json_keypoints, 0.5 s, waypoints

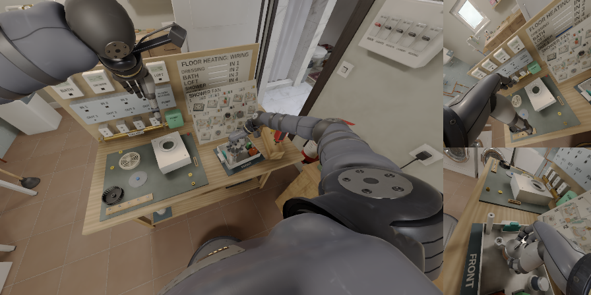R 520 -322 49, -20 11 -97, 51 86 -1, 27, tips 15 18 124, 15 74 125, 6 45 63, -10 42 56, -22 41 51. L 514 -22 460, 0 0 -100, -100 0 0, 96, tips 15 12 123, 21 -106 124, 4 -106 125, -13 -107 122, -28 -104 102. Base. Head -27 53. Camera 117 -34 714, 54 -28 -79, -45 -89 0
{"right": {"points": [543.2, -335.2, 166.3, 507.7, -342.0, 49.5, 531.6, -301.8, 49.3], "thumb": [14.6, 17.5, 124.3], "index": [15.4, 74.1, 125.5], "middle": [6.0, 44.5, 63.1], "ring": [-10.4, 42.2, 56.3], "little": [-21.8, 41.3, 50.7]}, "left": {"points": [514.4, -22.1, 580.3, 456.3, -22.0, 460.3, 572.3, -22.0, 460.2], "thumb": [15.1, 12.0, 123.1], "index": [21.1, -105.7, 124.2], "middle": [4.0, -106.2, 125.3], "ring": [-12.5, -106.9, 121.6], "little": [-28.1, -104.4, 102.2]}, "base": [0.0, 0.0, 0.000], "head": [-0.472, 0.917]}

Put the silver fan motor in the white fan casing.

{"right": {"points": [543.5, -335.3, 165.1, 505.7, -345.9, 48.4, 534.0, -298.3, 48.0], "thumb": [14.8, 10.8, 124.4], "index": [15.4, 81.1, 125.5], "middle": [6.0, 44.0, 64.5], "ring": [-10.5, 41.7, 57.2], "little": [-21.1, 40.5, 51.2]}, "left": {"points": [514.1, -21.6, 580.3, 456.3, -21.6, 460.2, 572.3, -21.5, 460.3]}, "base": [0.1, 0.0, 0.000]}
